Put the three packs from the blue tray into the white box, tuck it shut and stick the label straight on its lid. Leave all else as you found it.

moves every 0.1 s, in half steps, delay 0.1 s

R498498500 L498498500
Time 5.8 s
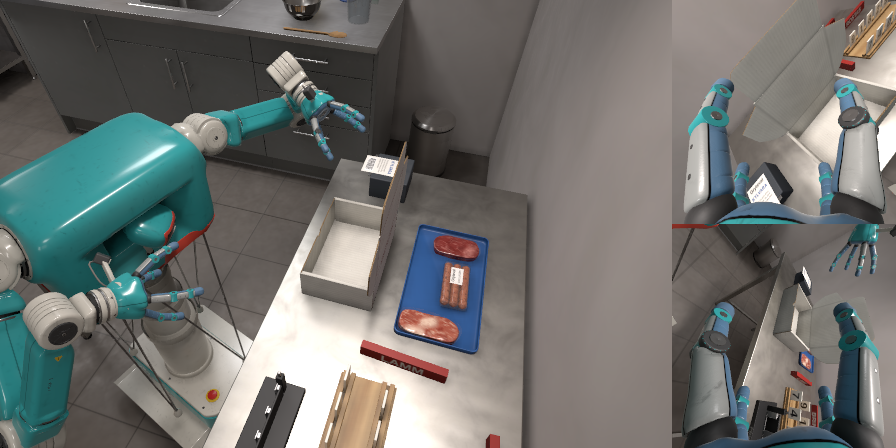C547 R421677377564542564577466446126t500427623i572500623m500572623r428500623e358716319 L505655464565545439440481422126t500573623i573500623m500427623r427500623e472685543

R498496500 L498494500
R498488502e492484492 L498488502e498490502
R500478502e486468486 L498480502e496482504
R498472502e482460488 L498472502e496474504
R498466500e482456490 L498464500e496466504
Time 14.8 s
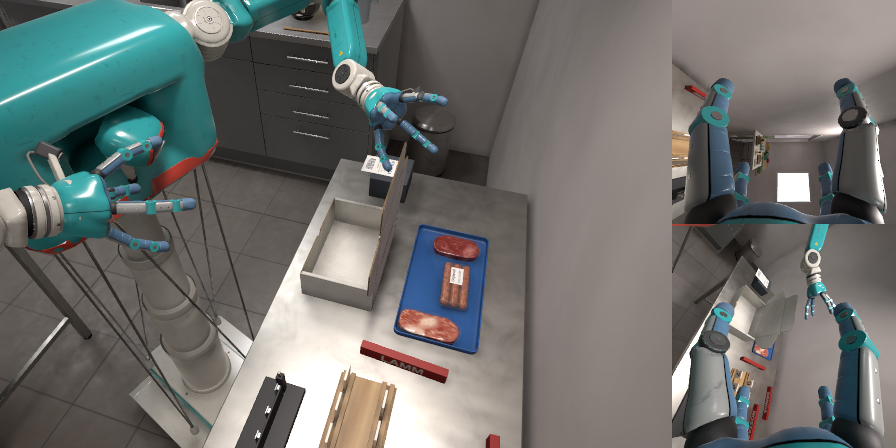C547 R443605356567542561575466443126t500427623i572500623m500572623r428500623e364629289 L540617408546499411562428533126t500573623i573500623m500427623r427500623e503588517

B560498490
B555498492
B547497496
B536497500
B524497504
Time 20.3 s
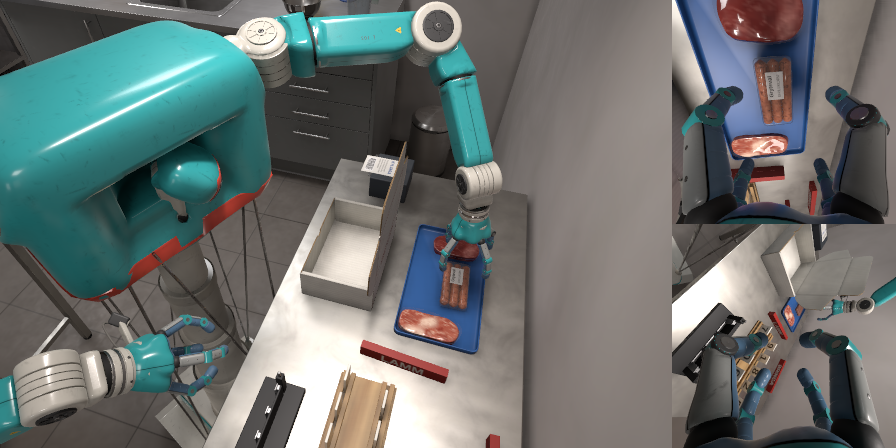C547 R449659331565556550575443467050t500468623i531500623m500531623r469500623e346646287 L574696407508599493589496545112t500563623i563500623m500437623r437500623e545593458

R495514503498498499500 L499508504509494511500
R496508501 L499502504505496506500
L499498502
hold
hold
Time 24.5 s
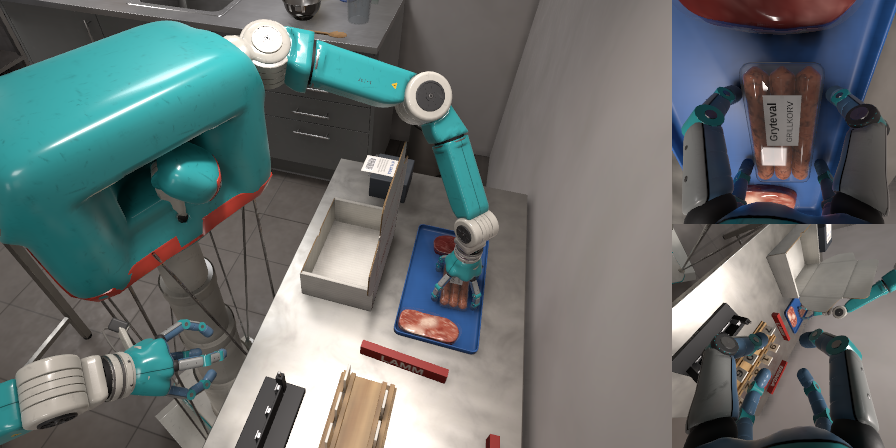C547 R448662332565557550575442469050t500468623i531500623m500531623r469500623e345647289 L574725407500600500587500549114t500564623i564500623m500437623r436500623e542619445

L499500502t500497500i497500500m500503500r503500500
Lt500488500i488500500m500511500r512500500
L499502502t500488500i487500500m500513500r513500500
Lt500490500i487500500m500513500r513500500
L497502501t500498501i500500501m500513501r514500501
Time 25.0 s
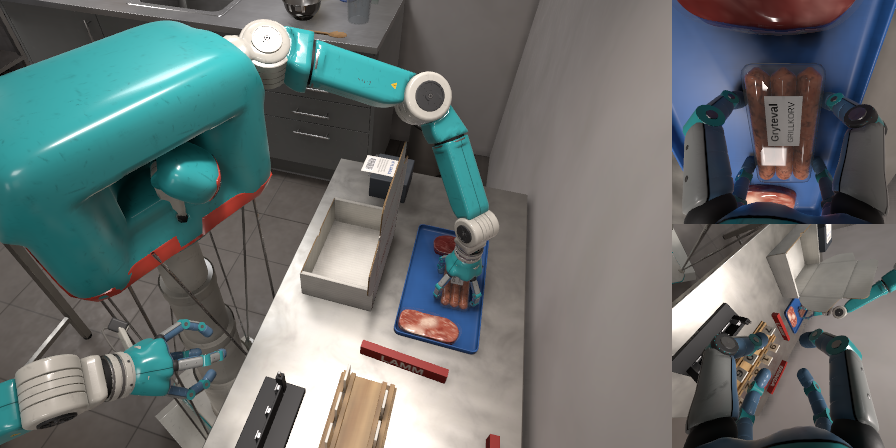C547 R448662332565557550575442469050t500468623i531500623m500531623r469500623e345647289 L574725407500600500587500549097t500555623i556500623m500445623r444500622e542619445

Lt500503501i495500501m500505501r505500501
Lt500499501i488500501m500509501r510500501
Lt500494501i482500500m500515500r516500500
hold
Li486500500
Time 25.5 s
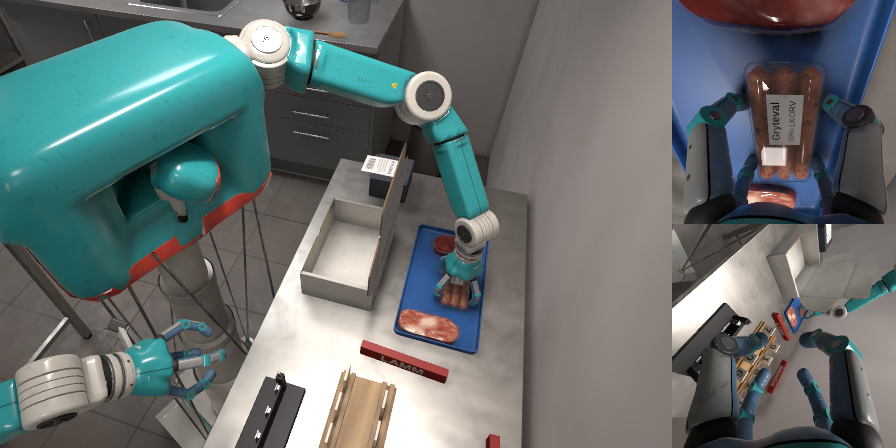C547 R448662332565557550575442469050t500468623i531500623m500531623r469500623e345647289 L574725407500600500587500549093t500555624i552500623m500448623r447500623e542619445

Li488500500
hold
hold
L497484501
L499464504500498500500m499513500
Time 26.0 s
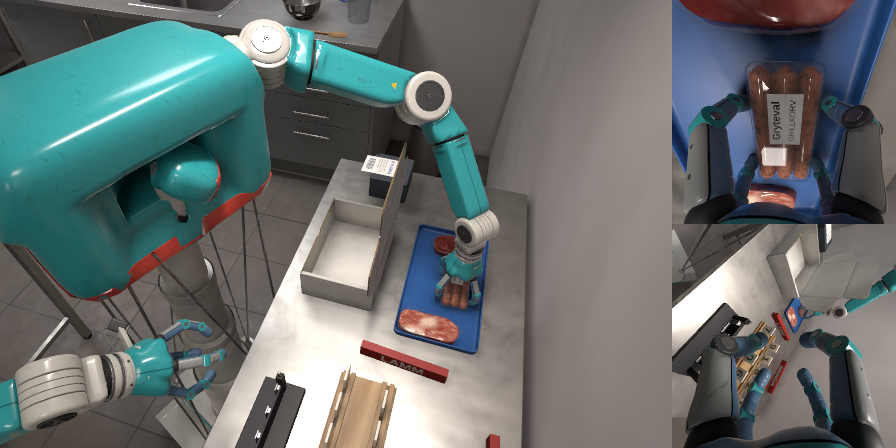C547 R448662332565557550575442469050t500468623i531500623m500531623r469500623e345647289 L574725407500600500587500549092t500554624i550500623m500449623r448500623e542619445

L504442514500494500500m499512500
L507432532499490504500m499512500
L511444558497480510500m499512500
L514460582495472515500m499512499e498474566
L515472599494470519500m499512499e492486571
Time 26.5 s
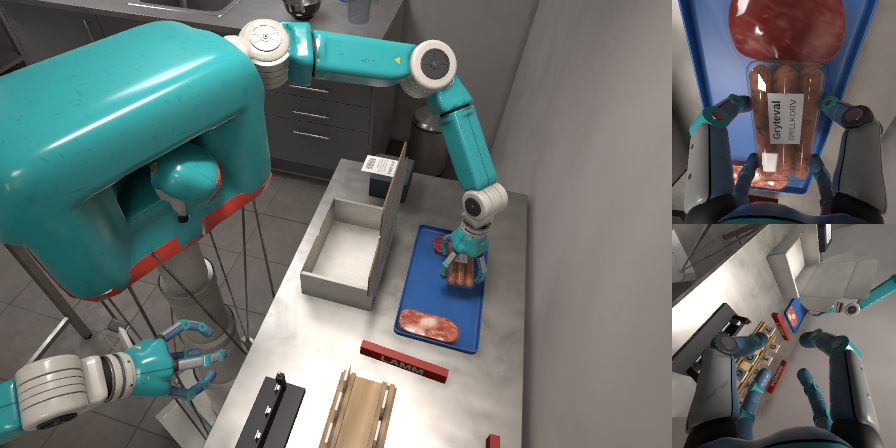C547 R448662331565557550575442469050t500468623i531500623m500531623r469500623e345647289 L576712416496600498581505559091t500554624i550500624m500449624r448500623e544608454

L513476605493470521500m499512499e489494568
L508480609493472523500i490501500m498512500r514501500
L508480609495472522500i490501500m498512500r514501500
L505480611495472522500i490501500m498511500r514501500
L499480609495474522500i490501499m498512499r514501499
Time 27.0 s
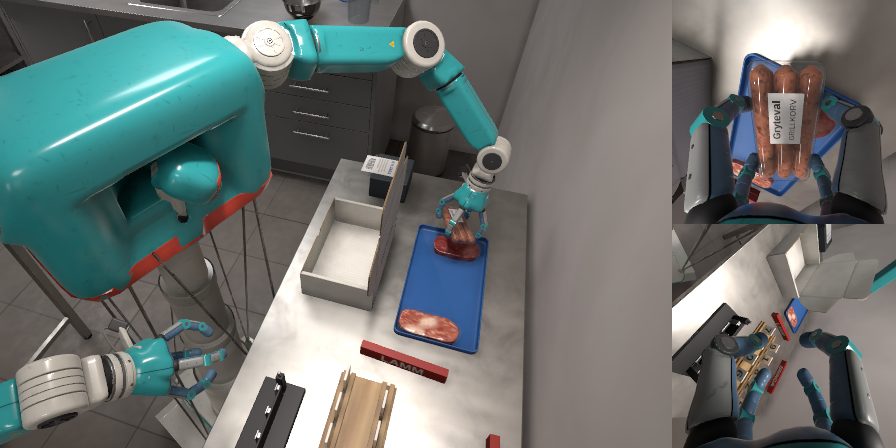C547 R448662332565557550575442469050t500468623i531500623m500531623r469500623e345647289 L578706444478597489559523577091t500554624i550500624m500450624r448500623e541607472

L493482609497474522500i490501499m498512499r514501499
L487482607497474522500i491501499m498512499r514501499
L477478606497472522500i491501500m497511500r514501500
L468476603500472521500i491501500m497511500r514501500
L454476599502472521500i491501500m497511500r514501500e472508550
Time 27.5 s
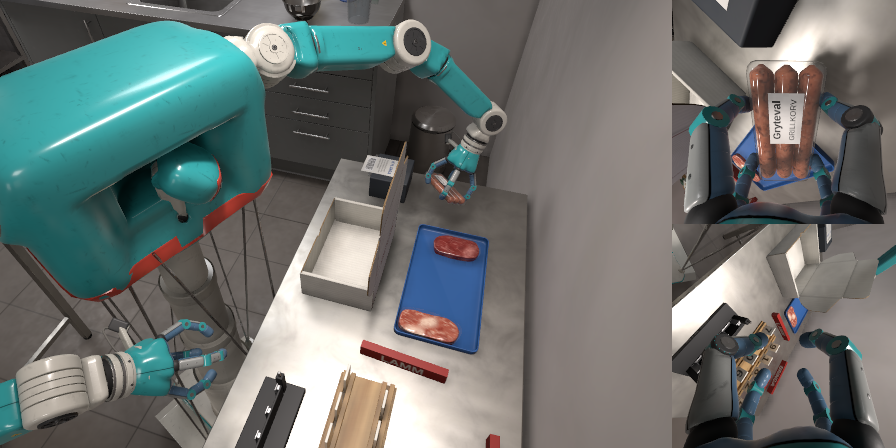C547 R448662332565557550575442469050t500468623i531500623m500531623r469500623e345647289 L574702473462590478532535588091t500554624i549500623m500450623r448500623e536610483

L444474591502472521500i491502500m497512500r515501500e463498558
L432470583503472518500i491502500m497511500r515502500e466470561
L420468569503474516500i491502500m497511500r515502500
L407466550504474514500i491502500m497511499r515502499
L401468530505474510500i491502500m497511499r515502499
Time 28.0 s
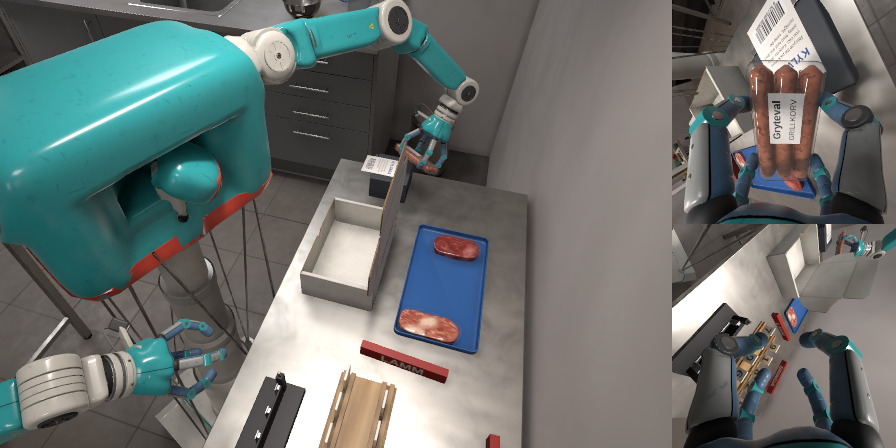C547 R448662332565557550575442469050t500468623i531500623m500531623r469500623e345647289 L553694496454583468499536593091t500554624i550500623m500450624r448500623e525601501

L396468505506474506500i491502500m497511499r515502499
L397470480508476502500i491502500m497511500r514502500
L406476454509480497500i492502500m497511500r514502500
L415482431508484494500t499494500i492502500m496511500r514502500
L426486416508486494500t499494500i492502500m496511500r516502499
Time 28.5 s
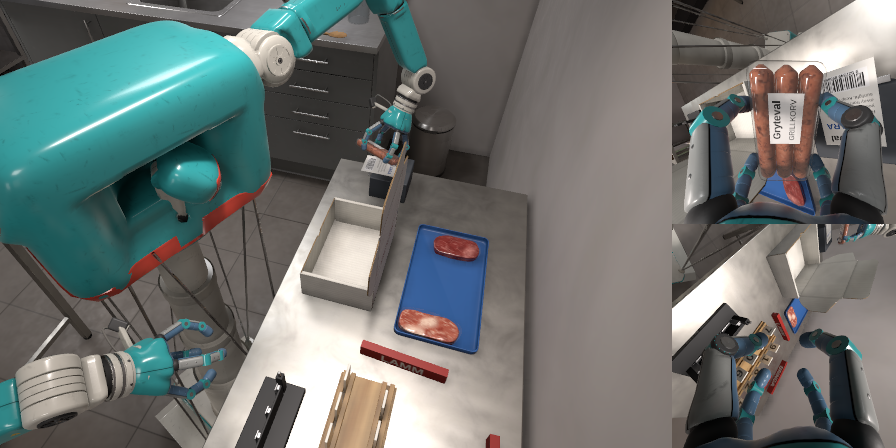C547 R448662332565557550575442469050t500468623i531500623m500531623r469500623e345647289 L530688490461585465481530594091t500554624i550500623m500450623r448500623e517581506

L439490407507488492500t499494500i492502500m496511500r516502499
L450496400505488491500t499494500i492502499m496511499r516502499
L456498400505488491500t499494500i492502499m496511499r515502499
L465500410505490491500i492502500m496511500r514502500
L475500421504492493500i492502500m496511499r514502499
